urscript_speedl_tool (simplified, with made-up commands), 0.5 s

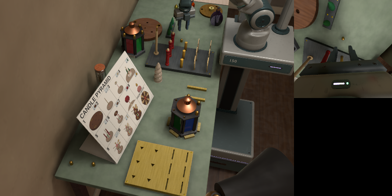R 203 1038 1424, 1 100 0, 96 -1 28, 35. Base. Camera 1145, 0 76 65, 100 0 0

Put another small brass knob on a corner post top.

speedl(in_tool([0.012, 0.006, 0.082, 0.00, 0.00, 0.00]), a=5)
rq_move(174)
set_base([0.000, 0.000, 0.000])
